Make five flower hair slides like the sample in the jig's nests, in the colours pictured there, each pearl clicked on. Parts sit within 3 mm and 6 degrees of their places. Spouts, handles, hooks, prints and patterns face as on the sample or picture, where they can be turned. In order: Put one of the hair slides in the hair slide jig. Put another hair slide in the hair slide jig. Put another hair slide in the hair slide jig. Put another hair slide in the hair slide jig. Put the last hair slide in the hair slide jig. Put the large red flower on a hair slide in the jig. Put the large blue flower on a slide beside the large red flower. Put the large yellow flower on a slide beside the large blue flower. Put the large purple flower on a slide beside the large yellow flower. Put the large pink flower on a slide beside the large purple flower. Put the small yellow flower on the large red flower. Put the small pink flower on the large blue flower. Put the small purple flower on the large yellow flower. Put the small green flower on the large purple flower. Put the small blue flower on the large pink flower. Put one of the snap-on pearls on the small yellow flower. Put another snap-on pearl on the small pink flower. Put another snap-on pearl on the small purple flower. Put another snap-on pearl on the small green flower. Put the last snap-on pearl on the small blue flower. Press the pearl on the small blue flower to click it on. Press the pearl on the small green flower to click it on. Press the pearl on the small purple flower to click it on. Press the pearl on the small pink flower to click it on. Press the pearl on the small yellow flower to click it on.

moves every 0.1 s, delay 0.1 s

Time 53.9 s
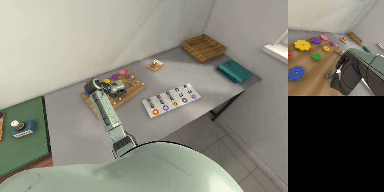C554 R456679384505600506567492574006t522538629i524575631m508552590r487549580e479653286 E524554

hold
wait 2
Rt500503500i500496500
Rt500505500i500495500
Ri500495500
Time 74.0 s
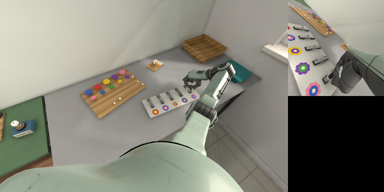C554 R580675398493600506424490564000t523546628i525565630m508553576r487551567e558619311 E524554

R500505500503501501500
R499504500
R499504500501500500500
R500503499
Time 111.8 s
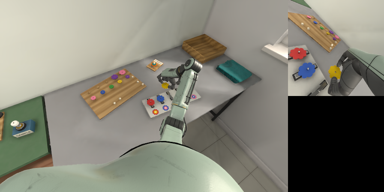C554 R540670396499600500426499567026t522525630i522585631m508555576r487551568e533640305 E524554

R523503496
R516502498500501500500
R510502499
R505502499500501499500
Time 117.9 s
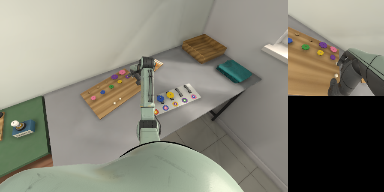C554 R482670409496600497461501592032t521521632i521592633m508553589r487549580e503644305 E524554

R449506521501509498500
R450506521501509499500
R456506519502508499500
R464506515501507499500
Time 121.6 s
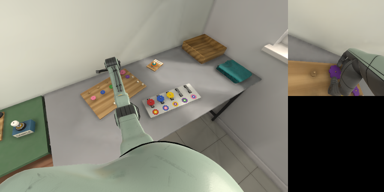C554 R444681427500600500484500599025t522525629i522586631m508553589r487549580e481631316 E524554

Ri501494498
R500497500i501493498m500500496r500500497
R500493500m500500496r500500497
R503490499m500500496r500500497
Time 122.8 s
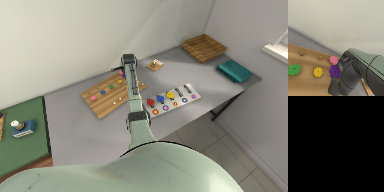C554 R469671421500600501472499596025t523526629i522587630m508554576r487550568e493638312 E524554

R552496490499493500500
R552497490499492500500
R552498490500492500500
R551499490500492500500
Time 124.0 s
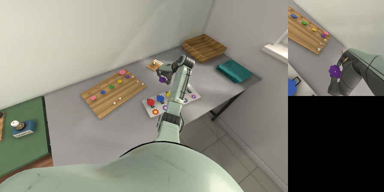C554 R537669408500600500441500580026t523526629i522587630m508555576r486551567e529638309 E524554

R551502490500493500500
R547503491499493500500
R540503492499494499500
R532502494500496499500
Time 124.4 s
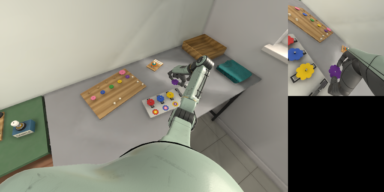C554 R559670403499600500432500573026t523526629i522587630m508555576r486551567e541631311 E524554

R524503495500497500500
R517503496500497500500
R510502498
R505502499
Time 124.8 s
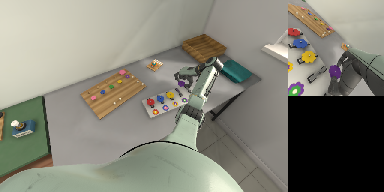C554 R568672401499600500428500570026t523526629i522587630m508555576r486551567e548625312 E524554

R503501500500500499500
hold
hold
hold
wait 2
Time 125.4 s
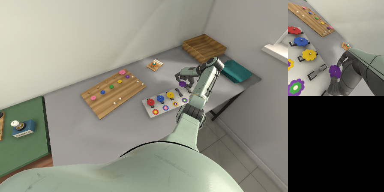C554 R570672401500600500428500569026t523526629i522587630m508555576r486551567e549625312 E524554

R499500500
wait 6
R497500494
R494500488
R491502482
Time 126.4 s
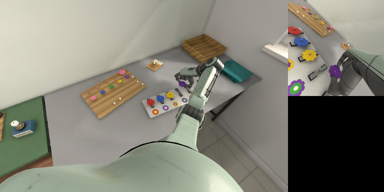C554 R569672400500600500428500569026t523526629i522587630m508555576r486551567e548626311 E524554

R489503480
R490504481
R493503485
R496504491
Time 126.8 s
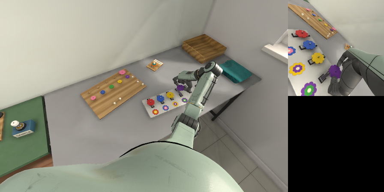C554 R565673392501600500428500570026t523526629i522587630m508555576r486551567e545635304 E524554

R498504496
R499503499
R499503499
R500504500
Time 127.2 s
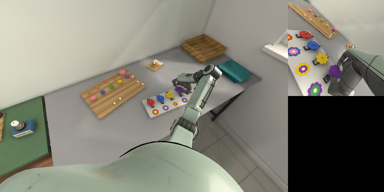C554 R564675390500600500428500570026t523526629i522587630m508555576r486551567e543637302 E524554

R500504500
R500504500
R500504500
Rt499506498r500501500
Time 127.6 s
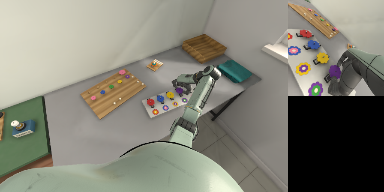C554 R563677390500600500428500570026t523526629i522587630m508555576r486551567e543638302 E524554

hold
hold
R500503500
R500505500
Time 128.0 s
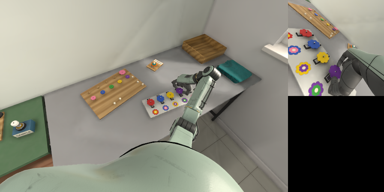C554 R564677390500600500428500570025t522526629i522587631m508555576r486552567e543638302 E524554

R500505500
R500504500t500505499i501495499
Rt500502500i500498500
Rt500499500i500501500
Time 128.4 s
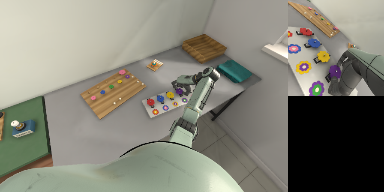C554 R564679390500600500428500569025t522526629i523587631m508555576r486552567e543638302 E524554

hold
Rt500498500i500502500
Rt500497500i500503500m500499504r500498504
Ri499502500m500499507r500499506
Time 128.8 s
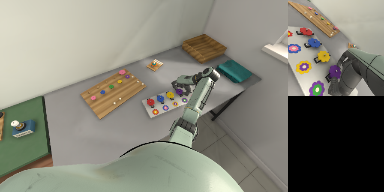C554 R564679390500600500428500569027t522525629i523588631m508555576r486552567e543638301 E524554

Rm500500507r500499506
Rm500500507r501499507
R500497500m500499506r501499506
R500494500m500499505r500498505
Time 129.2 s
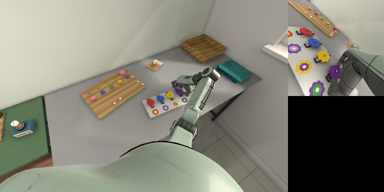C554 R564679390500600500428500570030t522522629i522590631m508554584r486550574e543638301 E524554

R500490500r500499503
R499488500t499498503i499502503m500500502
R496487501
R490487504
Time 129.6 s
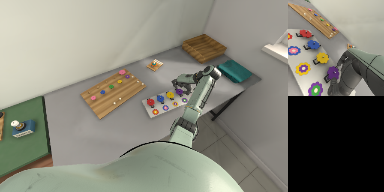C554 R563675390500600500428500570030t522522630i522590632m508553589r487548580e543638302 E524554

R481487509500502500500
R471489514500505500500
R461492518500506500500
R455494520500507500500
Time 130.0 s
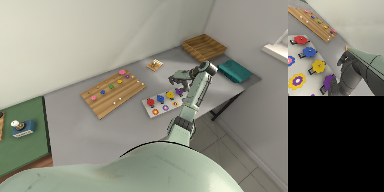C554 R555670393500600500431500572032t521521632i521592634m508553590r487549580e539638304 E524554

R452496521500508500500
R452498522500508501500
R452499522501508501500
R453500521501508500500
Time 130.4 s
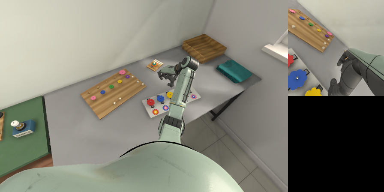C554 R535668403500600499440501580032t521521632i521592634m508553590r487549580e529640306 E524554

R452501521500507500500
R452502522500507500500
R453503522501508500500
R453503521501508500500
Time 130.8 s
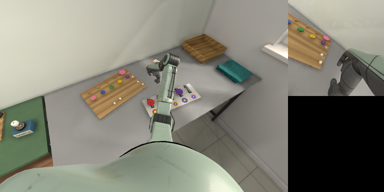C554 R514669412500600499449501586032t521521632i521592634m508553590r487549580e518639310 E524554

R453503521501508500500
R453503522501507500500
R452504522501507500500
R452504522501508500500
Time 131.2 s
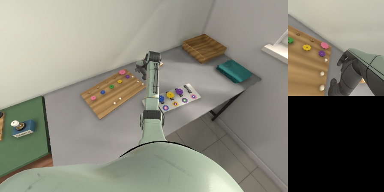C554 R493670422500600499460501592032t521521632i521592634m508553590r487549580e507636314 E524554

R453505521501508500500
R454505521501508500500
R460505519501507500500
R467505516501505500500
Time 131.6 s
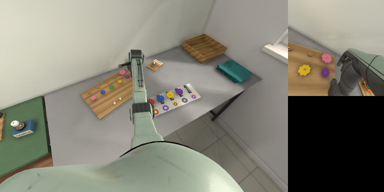C554 R472672432500600499471501596032t521521632i521592634m508553590r487549580e496629320 E524554

R475505512501504500500
R482504508501503500500
R489503505501502500500
R494502504
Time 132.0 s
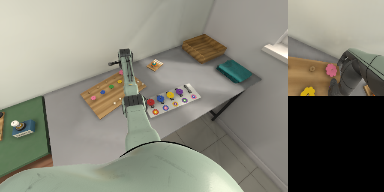C554 R460675437500600499477501597032t521521632i521592634m508553590r487549580e489622325 E524554

R497502502500501500500
hold
R500501500
hold
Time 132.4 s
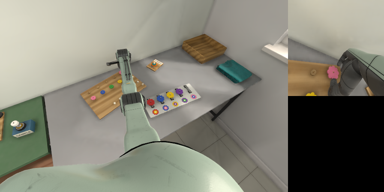C554 R458676438500600499479501598032t521521632i521592634m508553590r487549580e487620326 E524554

hold
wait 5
R499502501
R499505502501500500500
R499506502
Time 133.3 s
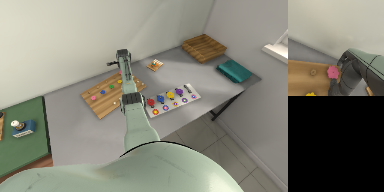C554 R458676438500600500479500598032t521521632i521592634m508553590r487549580e487620326 E524554

R500507501
R500506501
R500506500
R500505500
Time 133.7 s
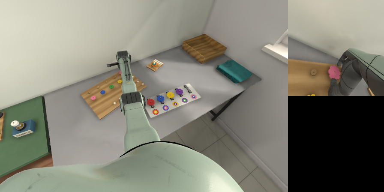C554 R458679439500600500479500598032t521521632i521592634m508553590r487549580e487620326 E524554

R500503500
R500501500
hold
R500500500
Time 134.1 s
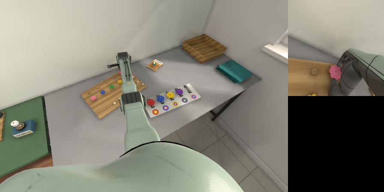C554 R458681439500600500479500598032t521521632i521592634m508553590r487549580e487620326 E524554

hold
Rt501502497i501498497
Rt501506497i501495497
hold
Ri501496499
Ri501495500
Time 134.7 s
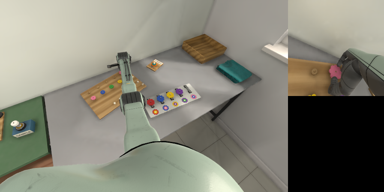C554 R458681439500600500479500598025t522526629i522587631m508553590r487549580e487620326 E524554

Rt500497501i500499499
Rt500500501i500497499m500500498r500500498
Rt500503500i500495498m500499496r500500496
Ri501495498
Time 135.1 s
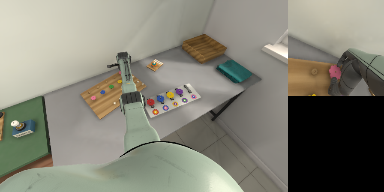C554 R458681439500600500479500598026t522524630i522586630m508553589r487549579e487620326 E524554

Rt501506497i501492498m500500496r500500496
Rm500500496r500500497
R500496499m500500496r500500497
R501491499m500500496r500501497
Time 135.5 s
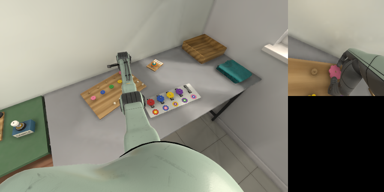C554 R458681439500600500479500598025t522525629i522586630m508552584r487549574e487620326 E524554

R505488499m500500496r500501497
R511487497m500500496r500501497
R521488494500501501500
R531490491t499505498m500501498r500501497
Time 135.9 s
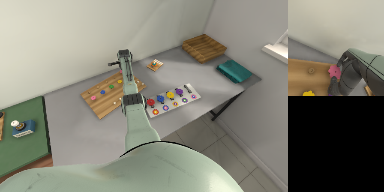C554 R461675438500600501479499598024t523525629i522586631m508552578r487550570e488621325 E524554

R542491489500502500500
R548492487
R551494485499502500500m500501499r500501499
R551495485499502500500
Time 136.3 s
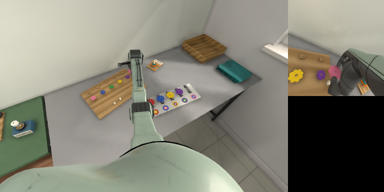C554 R480671433500600501482499598025t522525629i522586631m508553577r487551568e497630320 E524554

R551496486499502500500
R551497486499502499500
R551497486499502499500
R551498486499502500500
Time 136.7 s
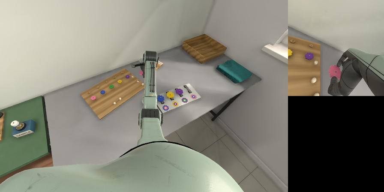C554 R502670426500600501485499599025t522525629i522586631m508554576r487552567e507636315 E524554

R551498486500502500500
R551499486500502500500
R551500485499503500500
R551499486
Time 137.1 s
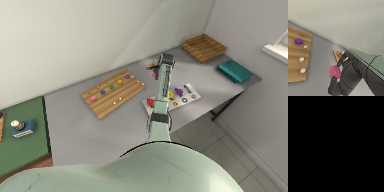C554 R525669420499600501488499599025t522525629i522586631m508554576r487552567e517639310 E524554

R551500486499502499500
R550500486500502499500
R550500485500502500500
R551501485500502500500
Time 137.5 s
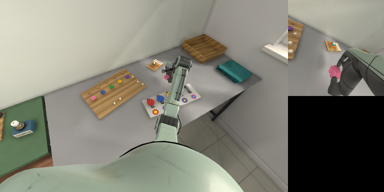C554 R547669413500600500491500600025t522525629i522586631m508554576r487552567e526640307 E524554

R551501486499503500500
R550501486
R550502486500502499500
R550503486500502499500
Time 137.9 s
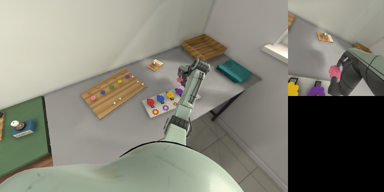C554 R569670407500600500494500600025t522525629i522586631m508554576r487552567e537638305 E524554

R544503487500502500500
R536502490500502500500
R527503492
R519502494500501499500
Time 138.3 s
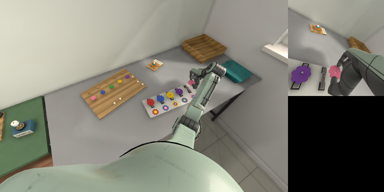C554 R587671402499600500497500600025t522525629i522586631m508554576r487552567e545635303 E524554

R513502496
R508502498
Rt499505499i502491496
R501501500
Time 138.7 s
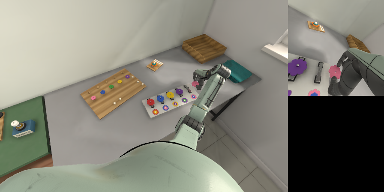C554 R593672400500600500498500600025t522525629i522586631m508554576r487552567e549634303 E524554

hold
R500500500
hold
hold
hold
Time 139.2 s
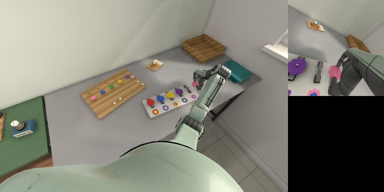C554 R593672400500600500498500600026t522524630i523585630m508554576r487552567e549634303 E524554

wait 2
R494500498500500501500
R488501496499501502500
R482502495499501502500
R478502495499501502500
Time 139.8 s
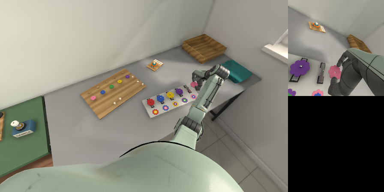C554 R589672399499600499499501600026t522524630i523585630m508554576r487552567e547635302 E524554

R480503495499500502500
R485503496499500502500
R491504497
R495503499
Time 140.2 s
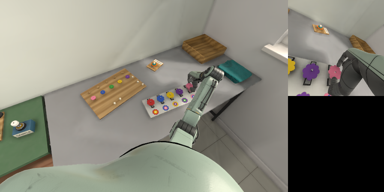C554 R581674397496600498499502600026t522524630i523585630m508554576r487552567e543639299 E524554

R498503499
R499504500
R500504500
R500504500
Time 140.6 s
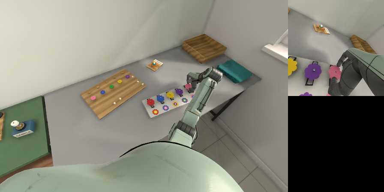C554 R581675397496600498499502600026t522524630i523585630m508554576r487552567e542640299 E524554

R500504500
R500504500
hold
hold
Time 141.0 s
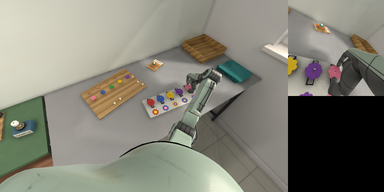C554 R581677397496600498499502600026t522524630i523585630m508554576r487552567e542641299 E524554

hold
R500502500
R500505500
R500506500
R500504500t500505498i500494498
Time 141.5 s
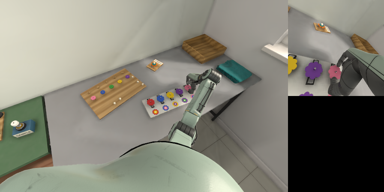C554 R581678397496600498499502600026t522524630i523585630m508554576r487552567e542641298 E524554

Rt500502500i500498500
Rt500499500i500501500
hold
Rt500498500
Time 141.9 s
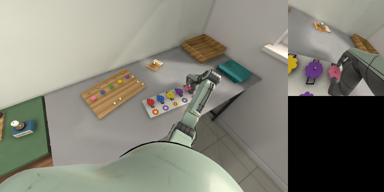C554 R581679397496600498499502600026t522524630i523585630m508554576r487552567e542641298 E524554

Rt500498499i500504500m500499505r500498505
Rt500499499i499503500m500500507r500498506
Ri499503500m500500507r500499508
Rm500500507r500499507
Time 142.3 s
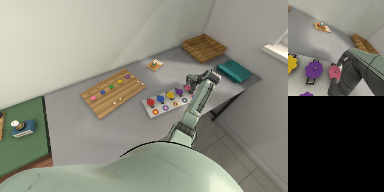C554 R581679397496600498499502600030t522522629i522589630m508553582r487550572e542641298 E524554

R500497500m500499506r500499506
R500494500m500499505
R500491500
R499488500t500502499i500499500r500500501
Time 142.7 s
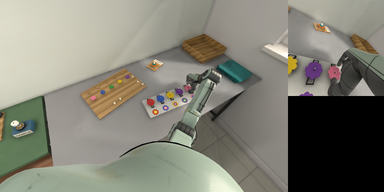C554 R581677397496600498499502600029t522522629i522590630m508552589r487548579e542641298 E524554

R495487500t501505499i501495500
R489487501
R479488503t500504500i500496500
R469489504t500501500i500499500
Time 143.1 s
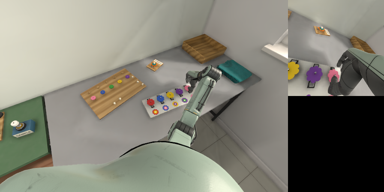C554 R578673397496600498499502600023t522526628i523586630m508552589r487548580e541641299 E524554

R459492505t500499500
R451494506
R449497507t500501500i500498500m500500499r500500499
R449498507500500499500t500501500i500499500m500500501r500499500
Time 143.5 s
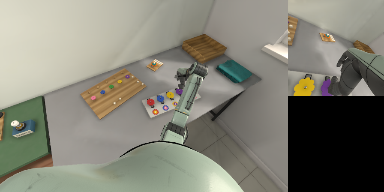C554 R558668400496600498499502600023t522527628i523585630m508552589r487549580e533644299 E524554

R449500506m500500501r500499500
R448500506t500501500r500500501
R448501506500499500500
R449501507
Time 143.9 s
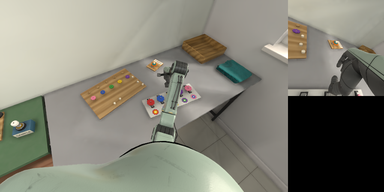C554 R536668403497600498499502600020t522528628i523583630m508552590r487548580e522647299 E524554

R449502507
R449502506501500500500
R449502506
R449503506
